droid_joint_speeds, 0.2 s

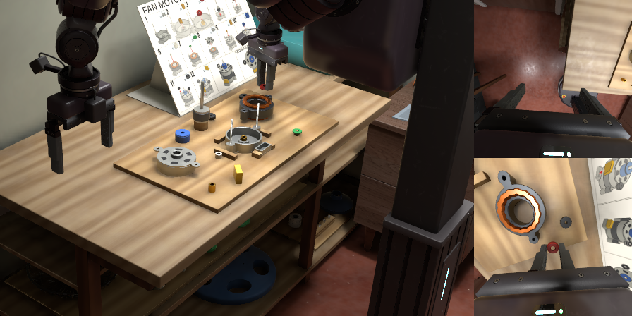R joints 25 15 22 55 -22 -82 -79, 535 -443 62, 0 -1 -100, 96 -27 0, 23. L joints -38 127 8 115 -46 12 136, 401 368 252, 0 0 -100, 0 -100 0, 110. Torso joints 851. Base. Camera -479 1218 953, 47 -72 -50, -82 -57 6

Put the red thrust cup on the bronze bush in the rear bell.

[-0.22, -0.31, 0.02, 0.75, -0.09, -0.47, 0.21, 0.83, -0.01, 0.00, 0.01, 0.00, 0.00, 0.00, 0.00, 0.00, 0.000, 0.000, 0.000, 0.00]
